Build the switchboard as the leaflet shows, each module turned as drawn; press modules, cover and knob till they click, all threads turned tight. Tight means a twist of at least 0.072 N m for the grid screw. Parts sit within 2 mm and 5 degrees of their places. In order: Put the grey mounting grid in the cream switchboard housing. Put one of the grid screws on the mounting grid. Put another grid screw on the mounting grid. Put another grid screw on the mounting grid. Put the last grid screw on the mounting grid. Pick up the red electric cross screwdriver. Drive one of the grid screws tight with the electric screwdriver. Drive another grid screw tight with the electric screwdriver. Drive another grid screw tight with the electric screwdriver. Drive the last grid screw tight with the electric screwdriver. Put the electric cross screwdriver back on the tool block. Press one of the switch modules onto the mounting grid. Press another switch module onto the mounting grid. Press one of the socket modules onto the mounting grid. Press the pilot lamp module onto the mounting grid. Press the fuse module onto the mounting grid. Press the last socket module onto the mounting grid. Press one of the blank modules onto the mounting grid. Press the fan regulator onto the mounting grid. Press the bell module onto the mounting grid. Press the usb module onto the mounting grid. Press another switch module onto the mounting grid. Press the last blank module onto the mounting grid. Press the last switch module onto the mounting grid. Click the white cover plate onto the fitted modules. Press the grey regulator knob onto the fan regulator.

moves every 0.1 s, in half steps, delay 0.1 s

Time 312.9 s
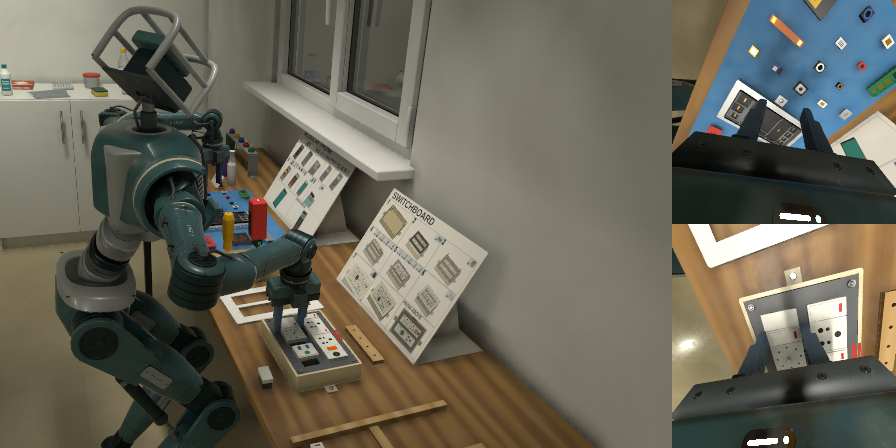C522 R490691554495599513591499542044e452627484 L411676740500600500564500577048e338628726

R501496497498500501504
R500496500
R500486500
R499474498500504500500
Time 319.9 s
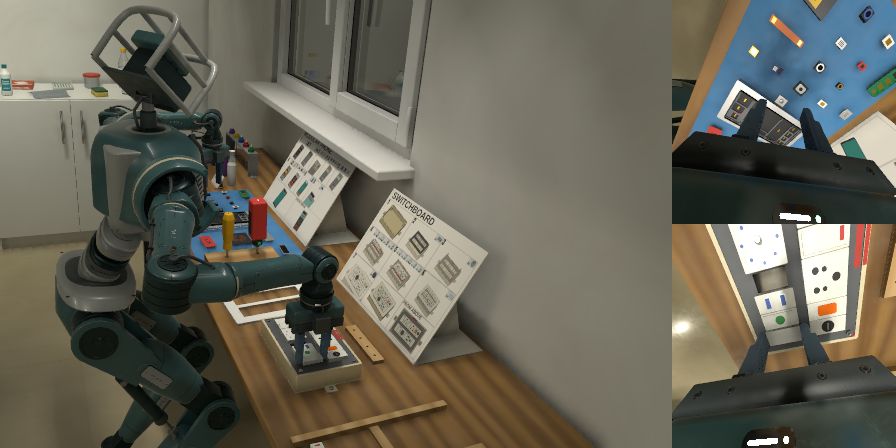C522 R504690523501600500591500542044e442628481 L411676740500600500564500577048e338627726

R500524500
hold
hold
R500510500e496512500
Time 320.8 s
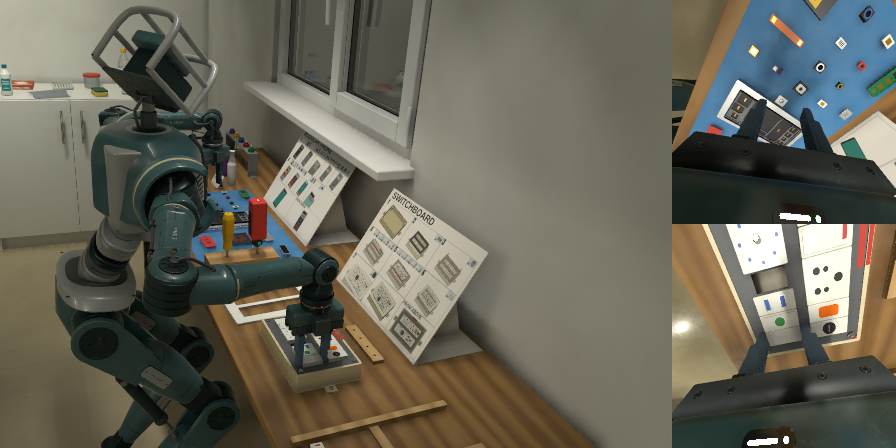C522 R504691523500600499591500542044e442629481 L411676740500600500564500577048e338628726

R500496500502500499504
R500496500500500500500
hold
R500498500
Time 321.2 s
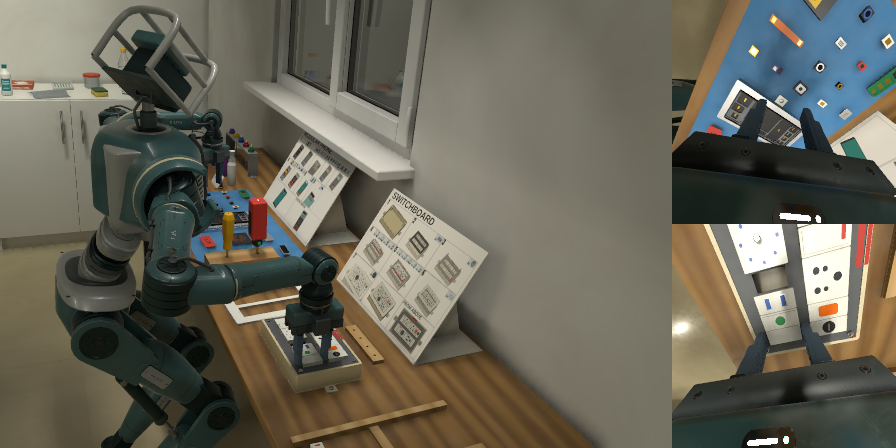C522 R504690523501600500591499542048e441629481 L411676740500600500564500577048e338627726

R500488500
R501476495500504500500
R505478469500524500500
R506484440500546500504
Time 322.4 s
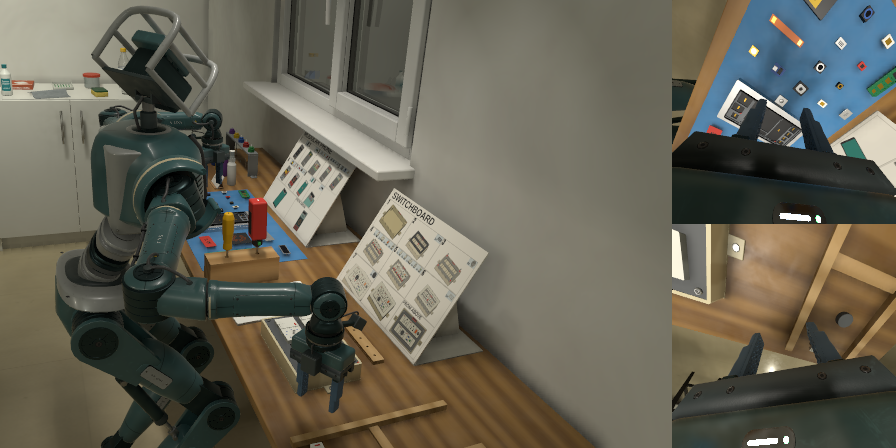C522 R509687480500600501573501432061e434633481 L411676740500600500564500577048e338628726

R512504418497564499500e520498502
R508504444497546499500
R506502471497524499500
hold
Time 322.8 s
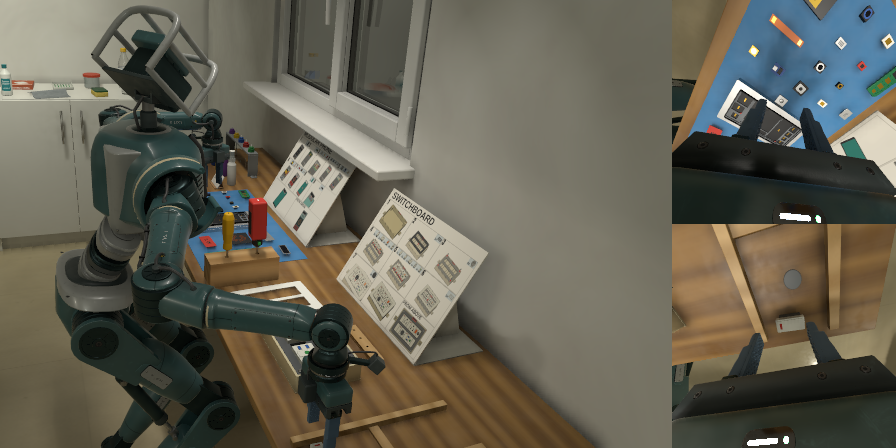C522 R511688464500600501539501408061e437632481 L411676740500600500564500577048e338627726

hold
hold
R500522500500500500500
R499542498501502502495
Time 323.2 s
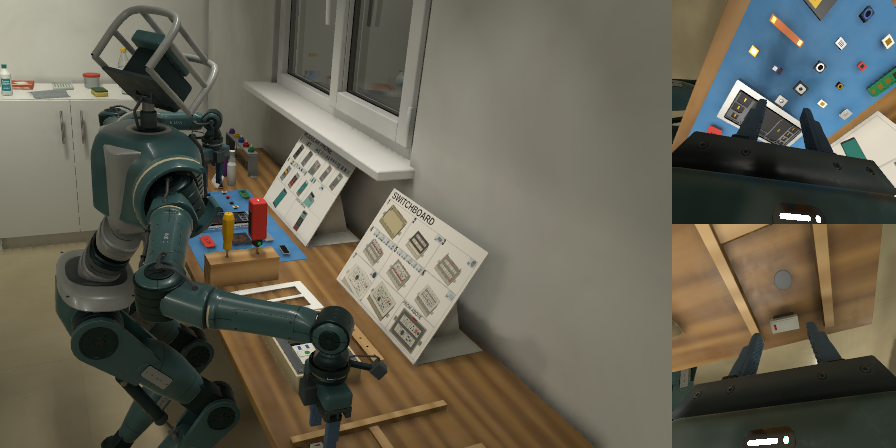C522 R511688463500600500536500407061e438632481 L411676740500600500564500577048e338627726

R501542497
R502532499
R501516502
R500504500
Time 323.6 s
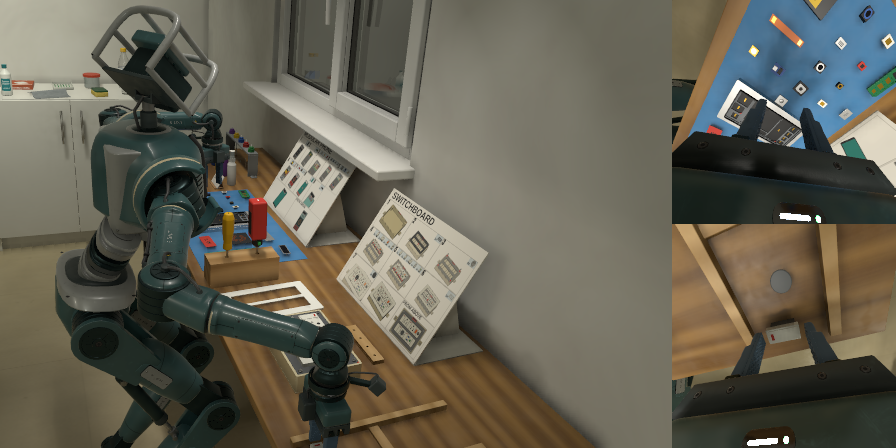C522 R511696463499600500535501406056e439632481 L411676740500600500564500577048e338627726

hold
R500500500500500500477
hold
hold
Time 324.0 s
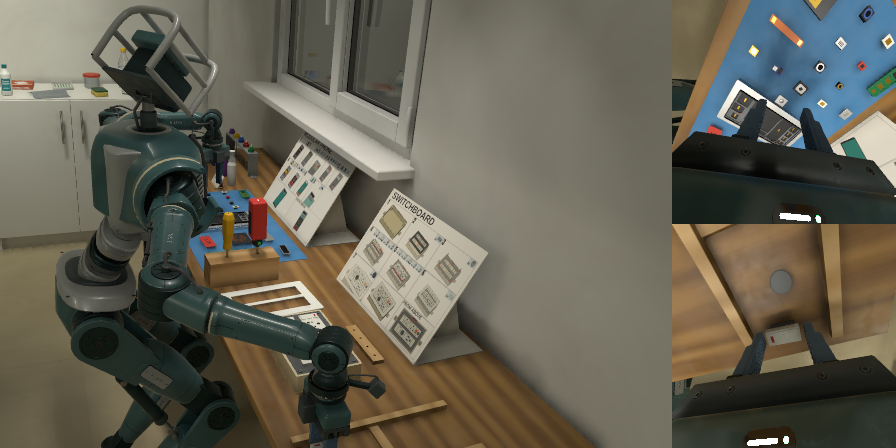C522 R511697463499600500535501406049e439632481 L411676740500600500564500577048e338627726

hold
hold
hold
R500488500
R499472503
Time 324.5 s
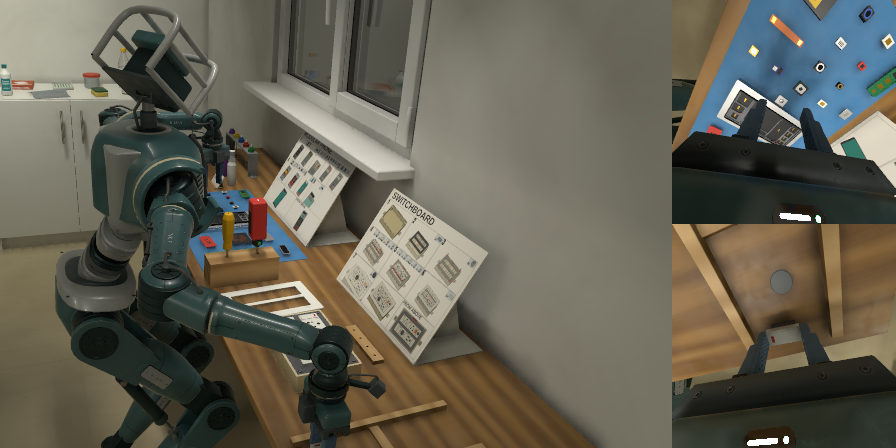C522 R511696463499600500535501407044e439632481 L411676740500600500564500577048e338627726

R496456516500510500500e486506499
R493448535500520500500e478508499
R491458555500532500500e480504498
R487472571500540500500e478508499
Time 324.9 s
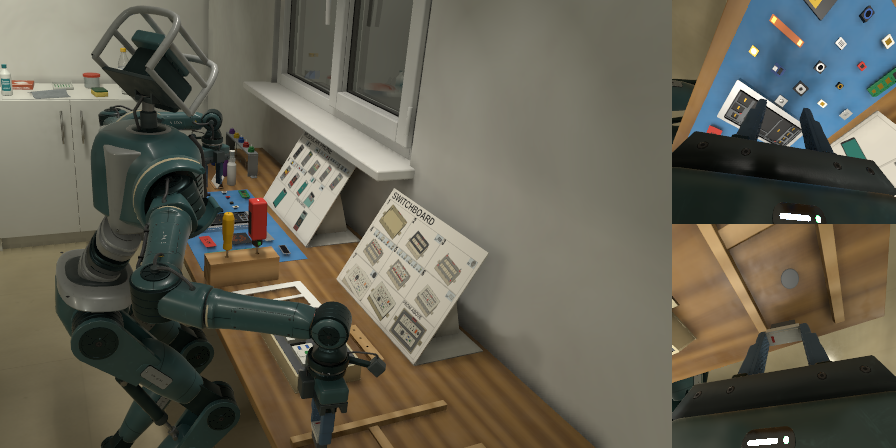C522 R510687469500600500525500403044e436633481 L411676740500600500564500577048e338627726

R484482586500548500500e481510500
R482486597501556502500e484510500
R480490603501560502500e491506501
R480492606500560500500e498504501
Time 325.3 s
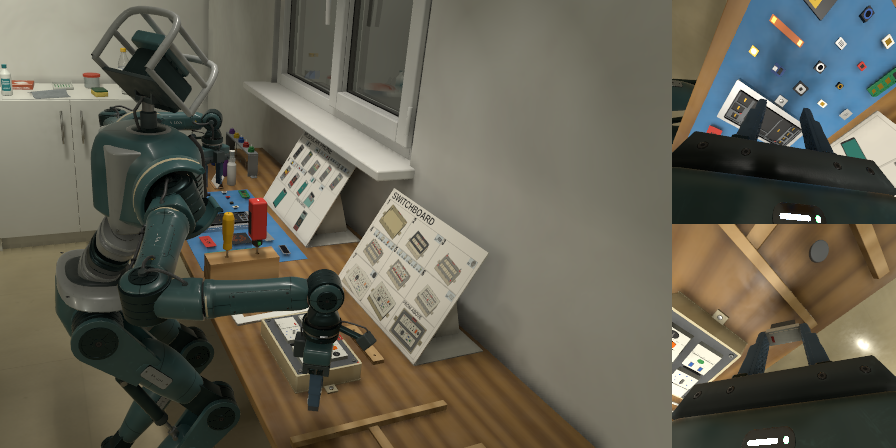C522 R507683488500600500486500401044e432634481 L411676740500600500564500577048e338628726

R480494606500560500500e505506501
R480494606501562502500e517502501
R481494607503562501500e527496502
R482494606502560499500e534492503
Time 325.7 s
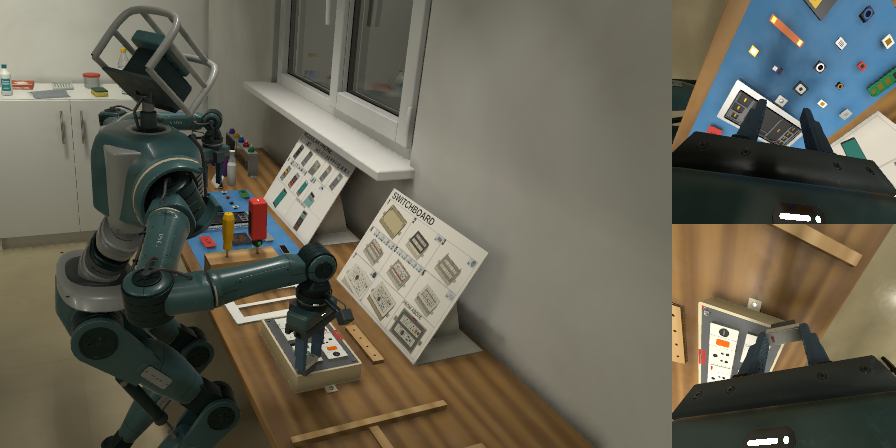C522 R502681512500600499443499418044e433635481 L411676740500600500564500577048e338628726

R481494605500560500500e547486504
R481496600501558502500e551480504
R485502577503544501500e544482506
R492508549502528499500e528488504
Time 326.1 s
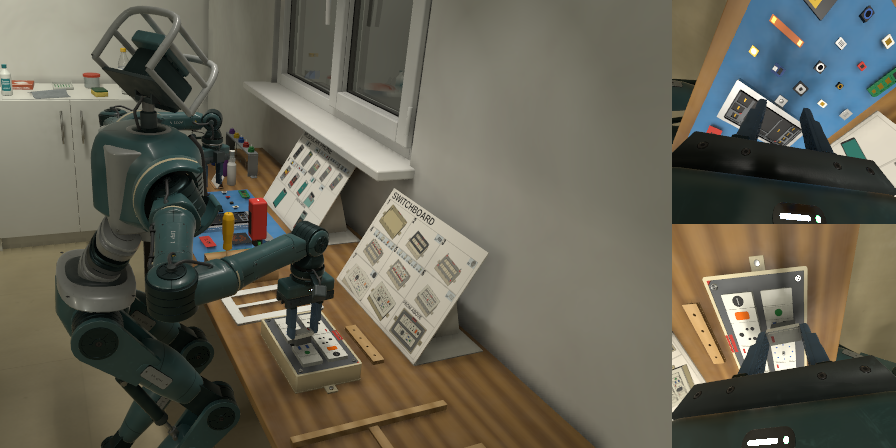C522 R498680534501600499414500450044e442632482 L411676740500600500564500577048e338628726

R497508523
R500504507501504502500
hold
hold
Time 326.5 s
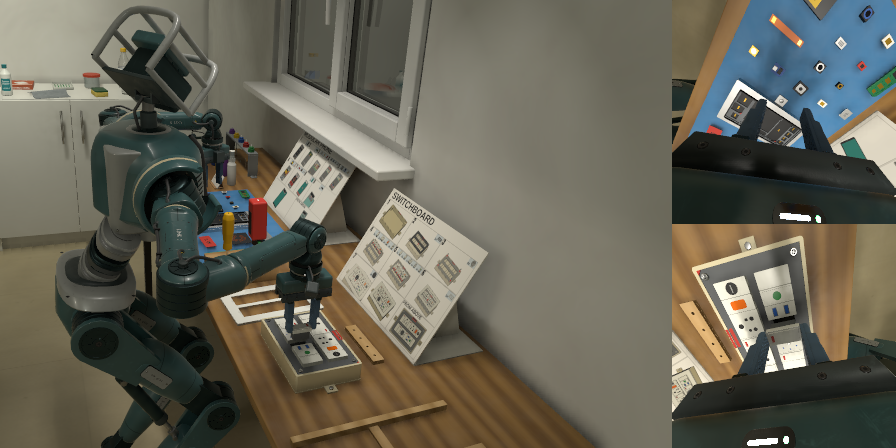C522 R497681538500600500409500458044e446630482 L411676740500600500564500577048e338628726

R501516497
R501530497
R501532497
R500528500
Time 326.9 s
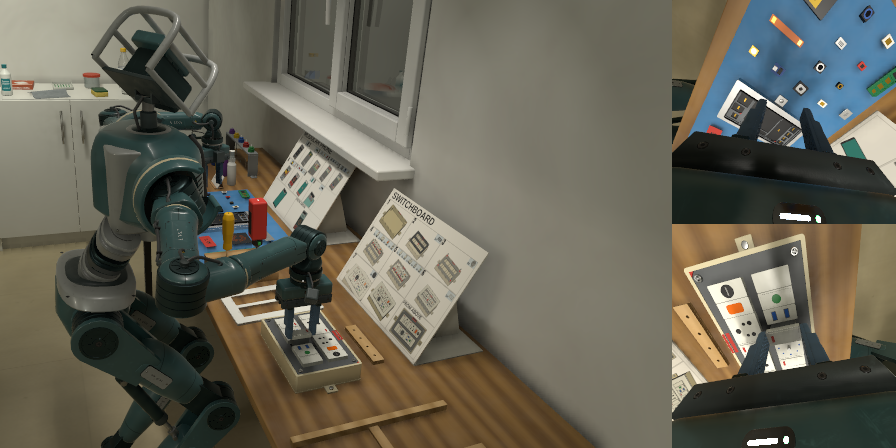C522 R497686538500600500409500458044e446630482 L411676740500600500564500577048e338628726

R500516500
hold
hold
R499514498
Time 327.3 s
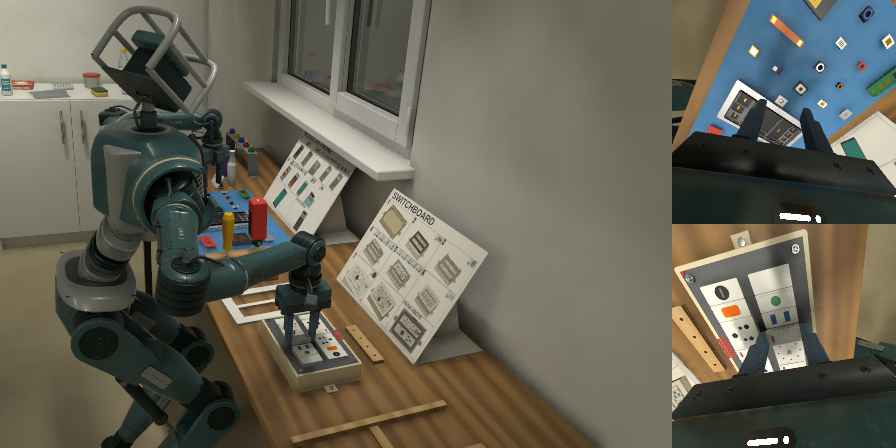C522 R497688538500600500409500458044e446630482 L411676740500600500564500577048e338627726

R499524498
R500526500
R499528498500500500500
R499522498
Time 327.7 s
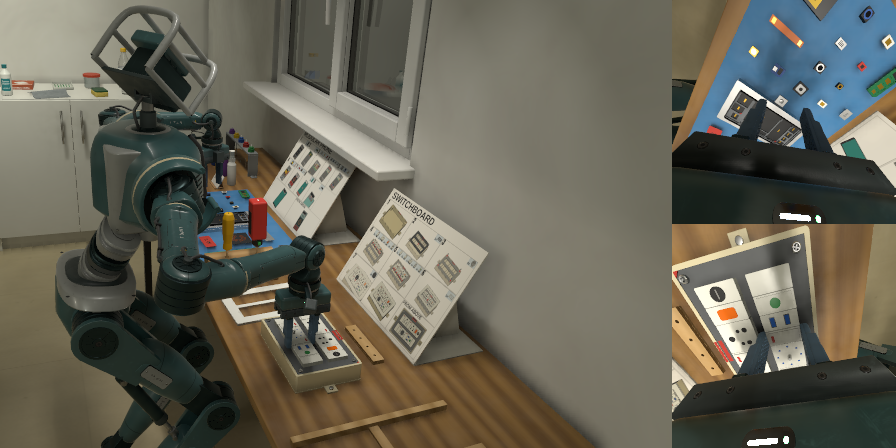C522 R497691538501600500409500458044e447629482 L411676740500600500564500577048e338627726

hold
hold
R499510498
R499500498
R500496500
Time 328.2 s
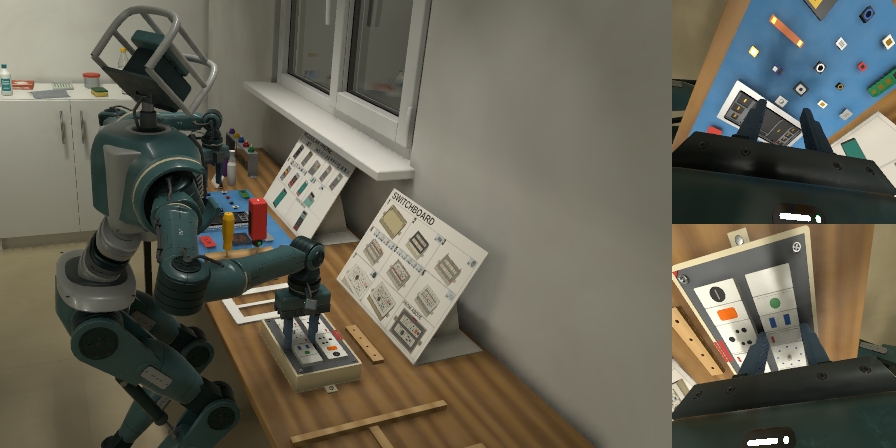C522 R497691538501600500409501458044e446629482 L411676740500600500564500577048e338628726

hold
hold
hold
R500496500500500500510
R500496500500500500504
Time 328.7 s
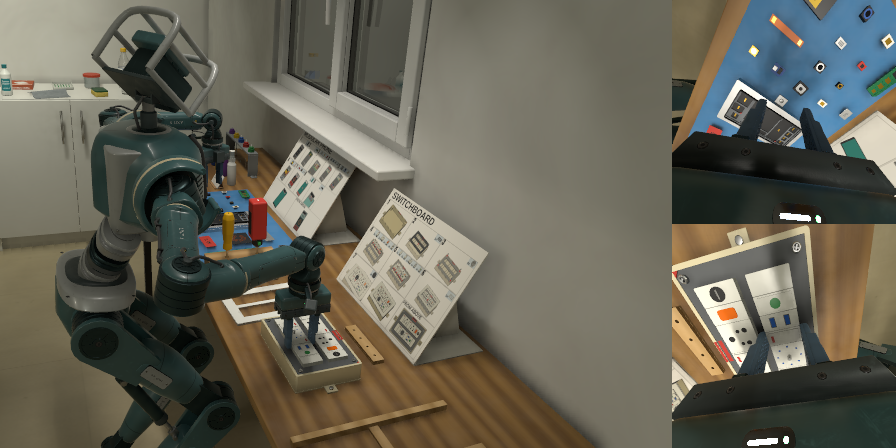C522 R497691538500600500409501458045e446629482 L411676740500600500564500577048e338628726

hold
hold
hold
hold
R500494500e498508501
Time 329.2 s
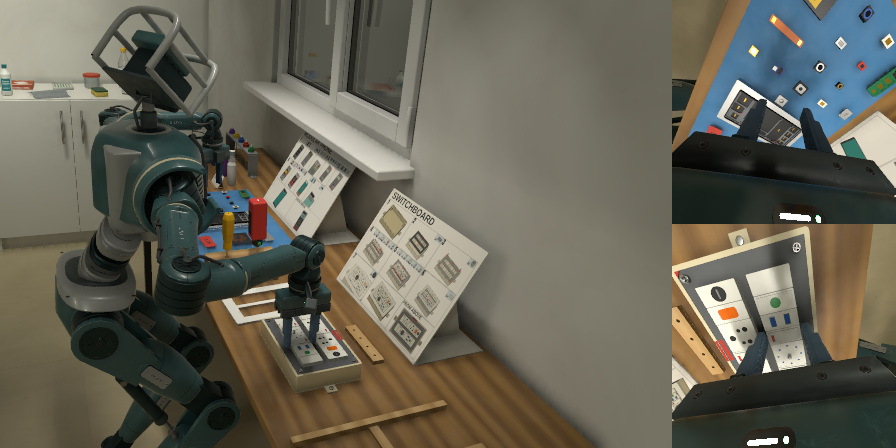C522 R497690538500600500409501458048e446629482 L411676740500600500564500577048e338627726

R500480500
R499468505500486500500
R493458516498462501500
R490464530500438500497
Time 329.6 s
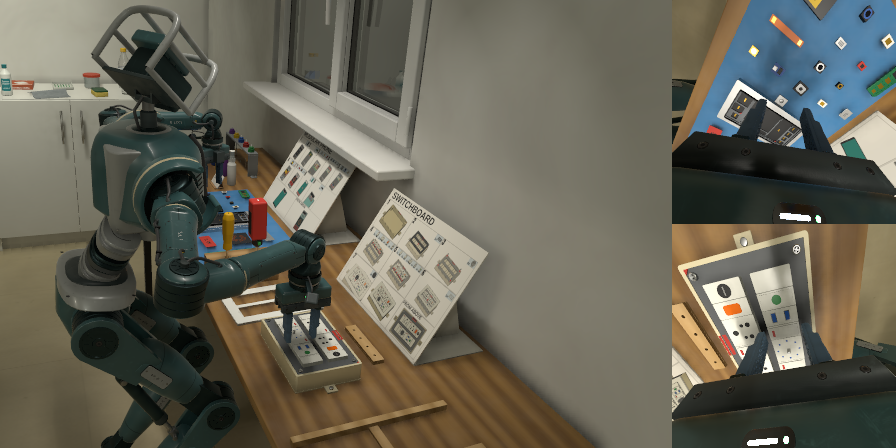C522 R497686538501600500411501454048e446630482 L411676740500600500564500577048e338627726

R488482538500418500500
R487496540500408500500e531490509
R485502542501406502500e531494509
R485506542501406502500
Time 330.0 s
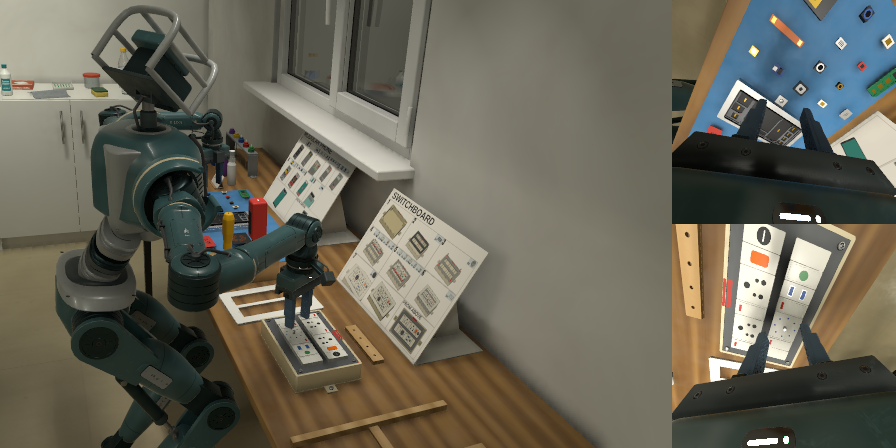C522 R494681546501600500452500412045e452627484 L411676740500600500564500577048e338627726

R485508542500406500500
R485508542502406499496
R485506542503406501500
R485506542500406500500
